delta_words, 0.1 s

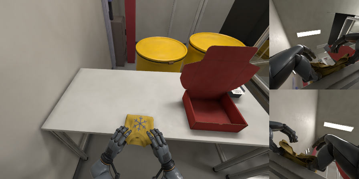R 81 627 260, -46 11 88, -6 -99 10, 55, tips 17 12 124, 27 82 125, 6 84 124, -16 81 121. L -37 627 270, 62 11 77, -6 99 -10, 54, tips 17 -12 123, 27 -82 124, 6 -83 124, -16 -80 121. Base. Head 7 46. Camera 669, 0 72 70, 100 0 0

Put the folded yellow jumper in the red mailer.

R left 1 up 3 away 3 tipnear 1 close 7t500504500i500497500m500499500r500498500 L up 2 away 2 tipnear 1 tipleft 1 close 2t500499500i500501500m500502500r500500500 B500500500
